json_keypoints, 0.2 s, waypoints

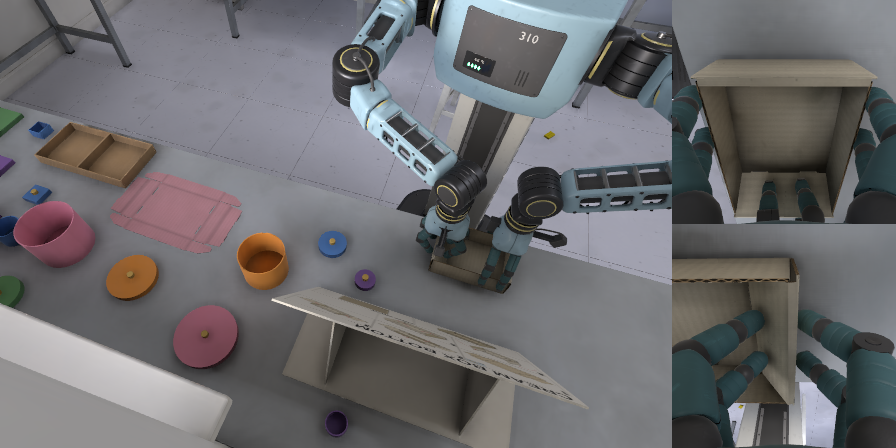R 427 67 37, -9 1 -100, 23 -97 -3, 21, tips 19 -22 131, 19 16 131, -19 17 131, -19 -21 131. L 396 184 44, 0 0 -100, 97 23 0, 112, tips 18 64 130, 19 -65 130, -19 -65 131, -19 65 131. Base. Camera 930 138 781, -46 -32 -82, -56 83 -1
{"right": {"points": [437.3, 66.3, 156.2, 422.0, 87.4, 37.3, 431.6, 47.3, 36.1], "thumb": [18.5, -21.7, 131.1], "index": [18.6, 15.8, 131.3], "middle": [-18.6, 16.9, 130.8], "ring": [-18.6, -21.4, 131.2]}, "left": {"points": [395.7, 184.2, 164.0, 459.7, 199.2, 44.0, 331.6, 168.6, 44.1], "thumb": [18.3, 64.5, 130.5], "index": [18.6, -64.9, 130.2], "middle": [-18.6, -64.9, 130.6], "ring": [-18.6, 65.2, 130.6]}, "base": [0.0, 0.0, 0.000]}

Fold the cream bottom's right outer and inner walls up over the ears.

{"right": {"points": [453.1, 71.0, 152.0, 426.4, 83.6, 34.3, 434.9, 49.1, 34.1], "thumb": [18.6, -21.2, 131.1], "index": [18.6, 9.8, 131.3], "middle": [-18.6, 12.9, 130.9]}, "left": {"points": [395.6, 184.5, 164.1, 459.6, 199.3, 44.0, 331.5, 168.8, 44.2], "thumb": [18.3, 67.2, 130.6], "index": [18.6, -67.7, 130.3], "middle": [-18.6, -68.6, 129.7], "ring": [-18.6, 67.9, 129.7]}, "base": [0.1, -0.1, 0.000]}
